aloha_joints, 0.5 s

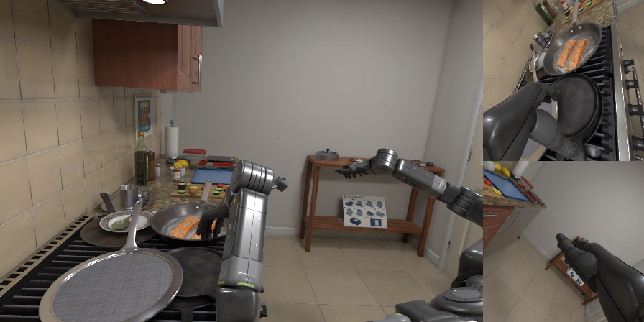R joints 90 51 -64 99 33 -90 57, 618 -347 1088, 33 -26 -91, 85 -35 40, 0, tips 65 95 79, 23 81 105, 5 84 111, -13 79 106, -32 69 91. L joints 68 53 -24 107 60 -105 29, 503 336 1059, 0 0 -100, -100 0 0, 96, tips 15 12 123, 21 -106 124, 4 -106 125, -13 -107 122, -28 -104 102. Torso joints 242. Base. Camera -39 702 1417, 78 -58 -22, -58 -81 6
[1.182, 0.924, -0.426, 1.870, 1.039, -1.828, 0.512, 1.00, 0.015, 0.012, 0.123, 0.021, -0.106, 0.124, 0.004, -0.106, 0.125, -0.013, -0.107, 0.122, -0.028, -0.104, 0.102, 1.575, 0.889, -1.111, 1.729, 0.567, -1.563, 0.993, 0.00, 0.065, 0.095, 0.079, 0.023, 0.081, 0.105, 0.005, 0.084, 0.111, -0.013, 0.079, 0.106, -0.032, 0.069, 0.091, 0.242, 0.000, 0.000, 0.000]

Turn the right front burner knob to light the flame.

[1.185, 0.921, -0.429, 1.869, 1.037, -1.829, 0.512, 1.00, 0.015, 0.012, 0.123, 0.021, -0.106, 0.124, 0.004, -0.106, 0.125, -0.013, -0.107, 0.122, -0.028, -0.104, 0.102, 1.573, 0.890, -1.112, 1.725, 0.568, -1.559, 0.991, 0.00, 0.065, 0.095, 0.079, 0.023, 0.081, 0.105, 0.005, 0.084, 0.112, -0.013, 0.079, 0.106, -0.032, 0.069, 0.091, 0.242, 0.004, -0.016, 0.041]
